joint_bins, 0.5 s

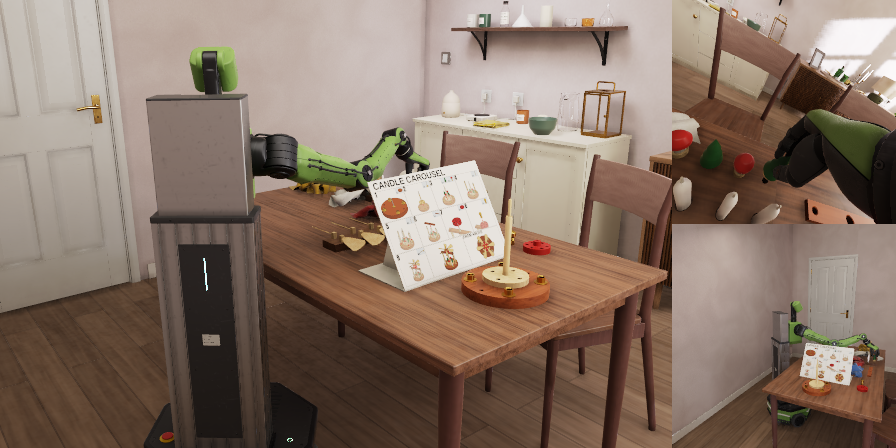R joints 59 37 48 -73 36, 654 -586 98, 13 -2 -99, 50 -86 9, 10, tips 15 34 124, 24 58 125, 6 59 125, -10 43 56. Torso joints 525. Base. Camera -1698 -438 672, 95 6 -30, 6 -100 -2

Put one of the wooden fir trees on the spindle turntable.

158 130 129 104 94 0 128 128 127 127 127 127 128 128 128 128 128 128 128 128 128 128
